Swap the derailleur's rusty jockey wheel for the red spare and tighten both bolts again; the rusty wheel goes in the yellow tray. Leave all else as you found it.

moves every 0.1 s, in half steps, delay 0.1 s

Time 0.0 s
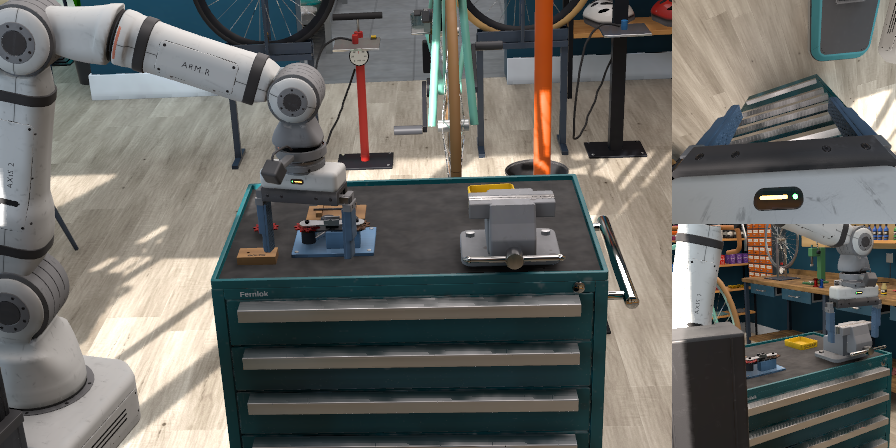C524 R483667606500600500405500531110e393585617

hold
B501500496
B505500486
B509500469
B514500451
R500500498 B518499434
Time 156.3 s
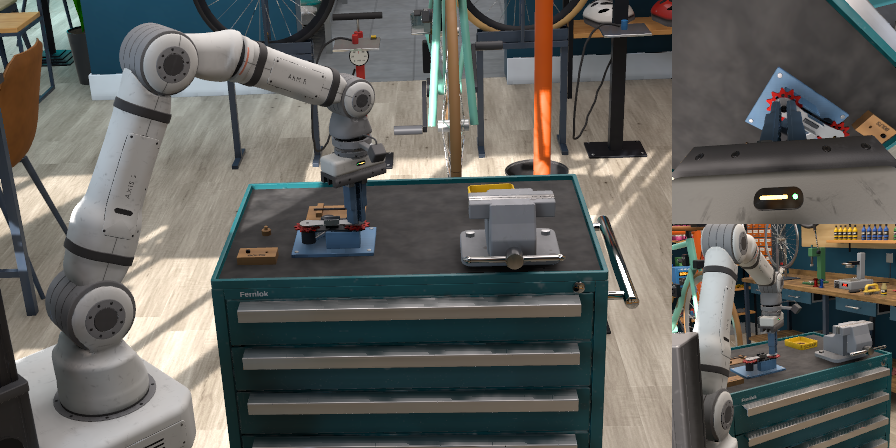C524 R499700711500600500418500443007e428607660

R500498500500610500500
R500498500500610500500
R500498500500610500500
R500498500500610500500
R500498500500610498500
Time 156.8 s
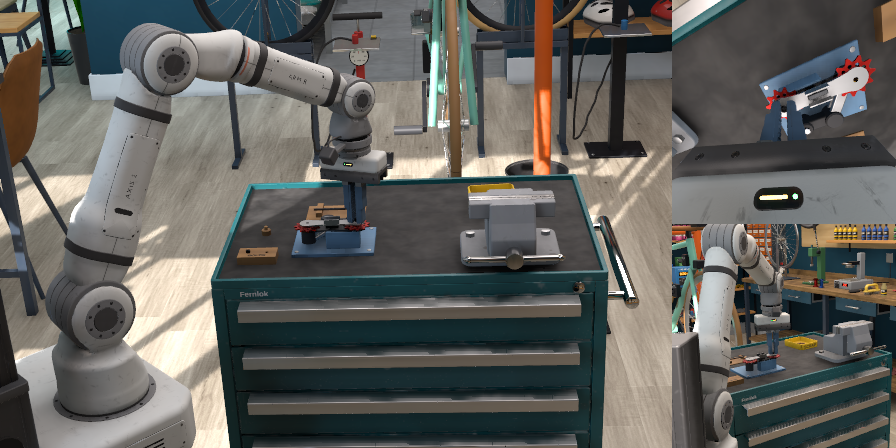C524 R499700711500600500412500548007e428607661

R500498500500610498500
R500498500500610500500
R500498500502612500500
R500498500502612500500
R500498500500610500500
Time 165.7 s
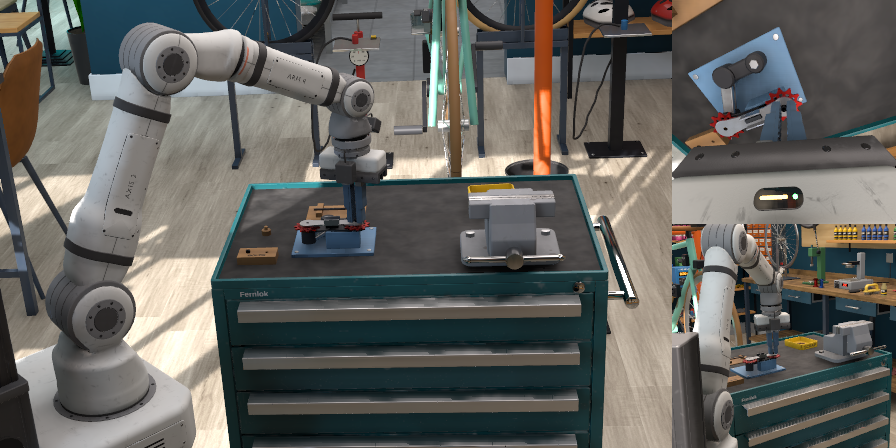C524 R499700711500600500593500462007e428607660

hold
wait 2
R500500500500500500510
R500500500500500502506
hold
hold
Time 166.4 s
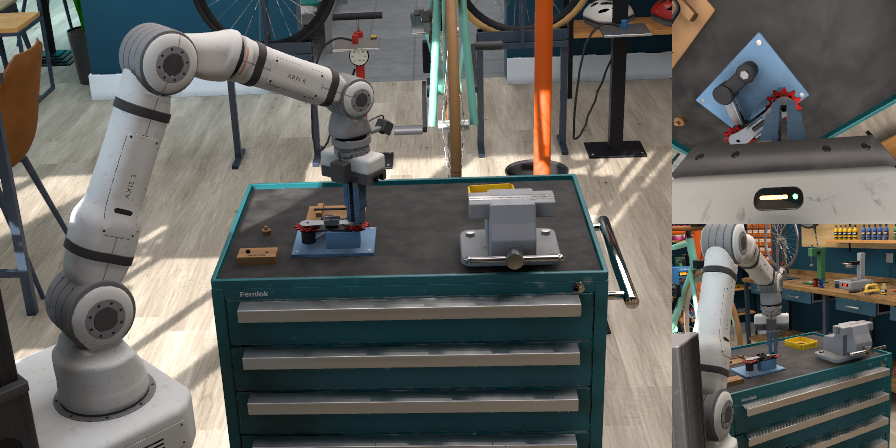C524 R499700711500600500578500437007e428607661

hold
hold
R500500500502476500500
R500500500502432500500
R498498498500402500500
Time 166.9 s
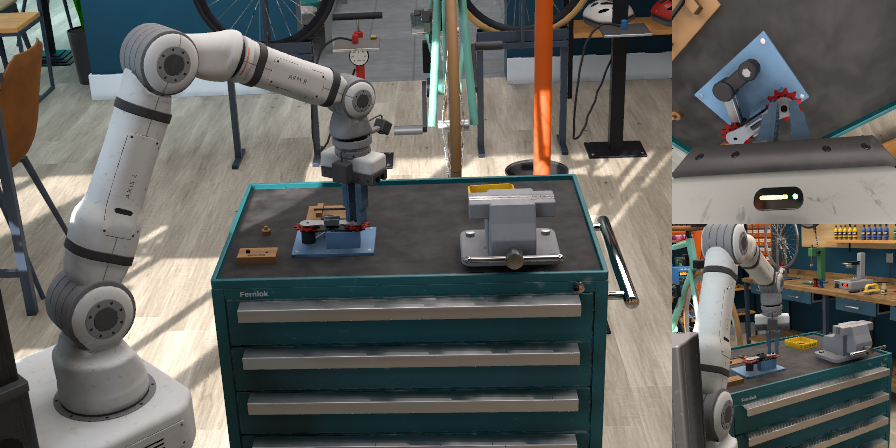C524 R499700711500600500582500442013e428607661

R500498500500392500500
R500500500500390500500
R500500500500390500500
R500500500500390500500
R500500500500388500500
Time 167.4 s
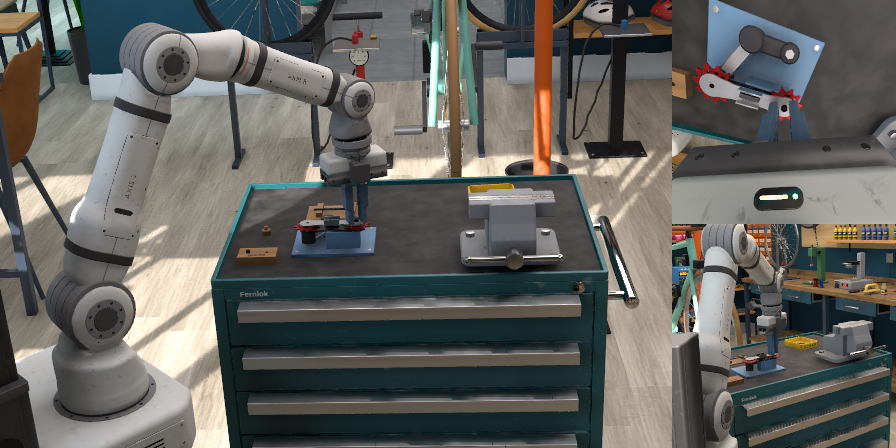C524 R499700711500600500591500542013e428607660

R500500500500388500500
R500500500500390500500
R500498500500390500500
R500498500500390500500
R500500500500390500500
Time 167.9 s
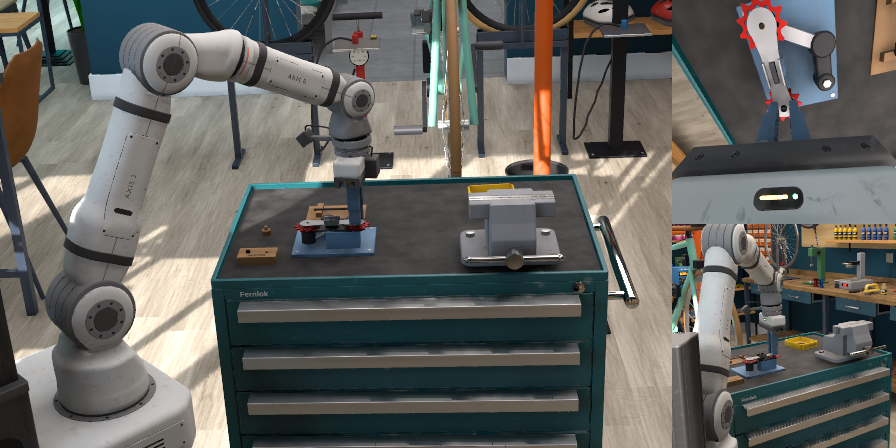C524 R499700711500600500522500598013e428607660

R498500500500390500500
R500500498500390500500
R500500498500390500500
R500500500500390500500
R500500500500390500500
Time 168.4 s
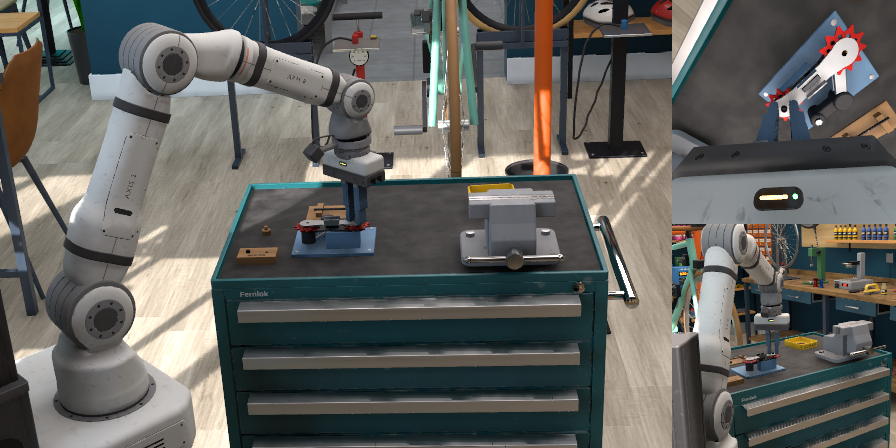C524 R499700710500600500423500564013e428607660

R500498500500390500500
R500498500500390500500
R500500500500390500500
R500500500500388500500
R500500500500388500500
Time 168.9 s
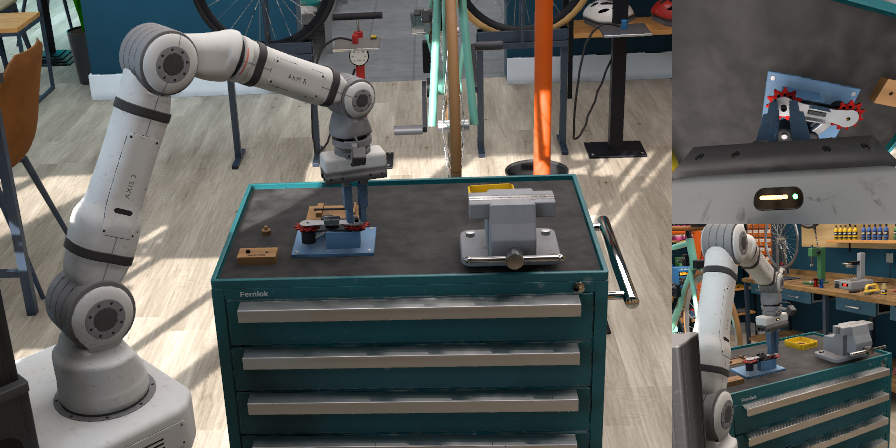C524 R499700711500600500405500469013e428607660

R500500500500390498500
R500500500500390498500
R498498500500390500500
R500498500500414500500
R500500500500456500500
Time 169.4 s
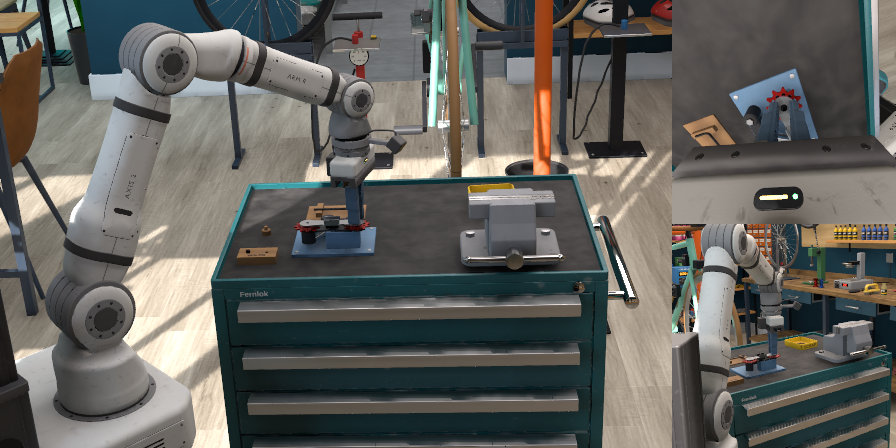C524 R499700711500600500474500403013e428607660

hold
hold
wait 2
R500500500500500500487
hold
hold
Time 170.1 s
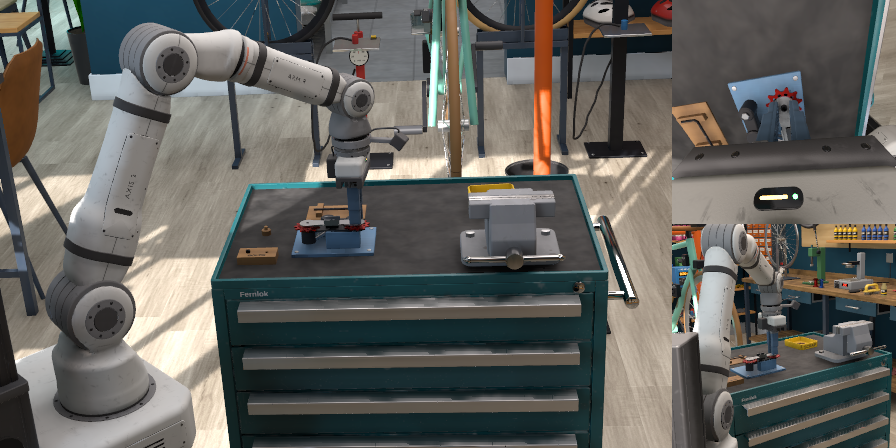C524 R499700711500600500485500401013e428607660

hold
hold
hold
R500500500500524500500
R500500500500568500500
R500500500500598500500
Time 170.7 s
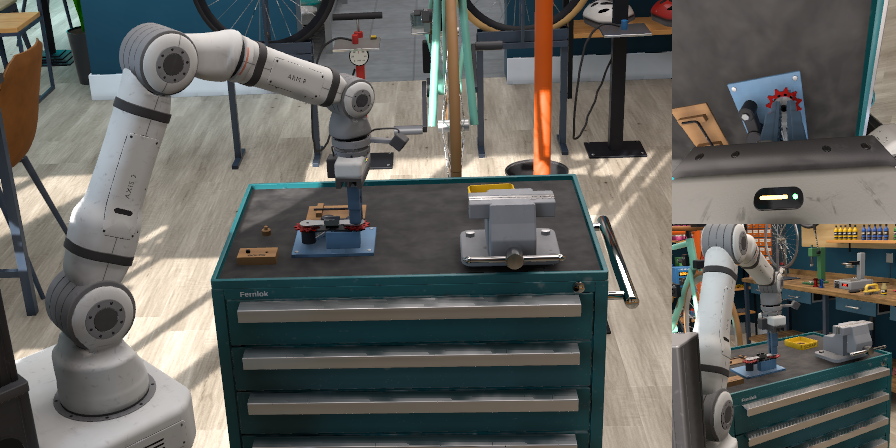C524 R499700711500600500479500402007e428607660

R500500500500608500500
R500500500500608500500
R500500498500610500500
R500500498500610500500
R500500498500610500500
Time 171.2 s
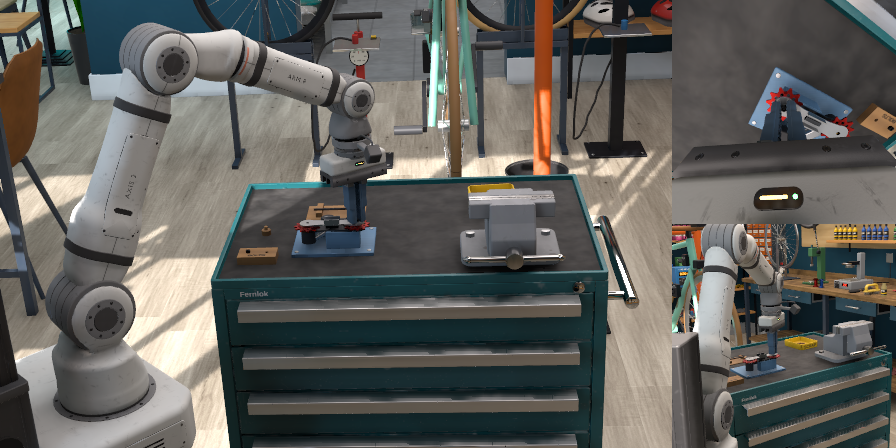C524 R499700711500600500413500451007e428607660

R500500498500610500500
R500500498500610500500
R500500498500608500500
R500500498500608500500
R498500498500610500500
